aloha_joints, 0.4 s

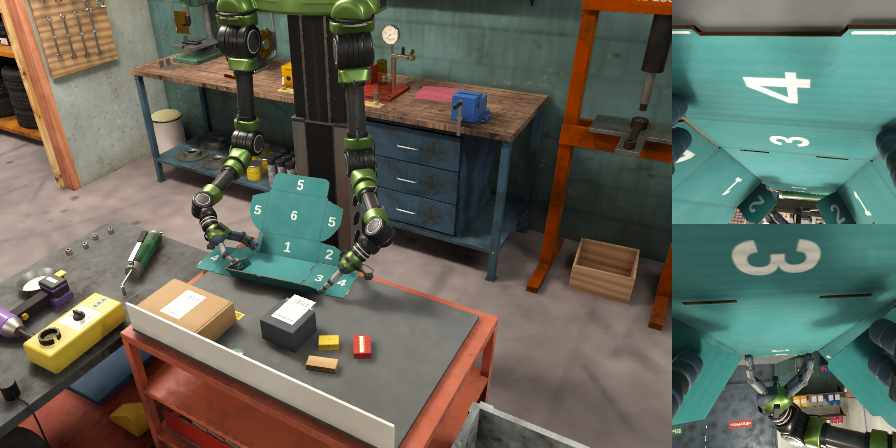R joints -1 -1 79 67 -50 160, 483 -21 874, -11 81 -57, -99 -15 -2, 105, tips 0 -62 146, 12 60 147, -12 61 147. L joints 35 5 77 51 -76 145, 459 305 853, -10 -62 -78, 99 -8 -6, 118, tips 0 68 145, 12 -67 147, -12 -67 147. Torso joints 743. Base. Camera 1796 1015 1968, -76 -39 -52, -44 90 -4
[0.607, 0.081, 1.351, 0.898, -1.319, 2.538, 0.94, 0.000, 0.068, 0.145, 0.012, -0.067, 0.147, -0.012, -0.067, 0.147, -0.023, -0.017, 1.378, 1.170, -0.872, 2.795, 0.84, 0.000, -0.062, 0.146, 0.012, 0.060, 0.147, -0.012, 0.061, 0.147, 0.743, 0.000, 0.000, 0.000]

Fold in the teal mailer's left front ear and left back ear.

[0.603, 0.081, 1.331, 0.901, -1.304, 2.526, 0.92, 0.000, 0.070, 0.145, 0.012, -0.060, 0.148, -0.012, -0.067, 0.147, -0.078, -0.018, 1.361, 1.135, -0.780, 2.878, 0.97, 0.000, -0.072, 0.145, 0.012, 0.065, 0.147, -0.012, 0.064, 0.147, 0.742, 0.000, 0.000, 0.000]
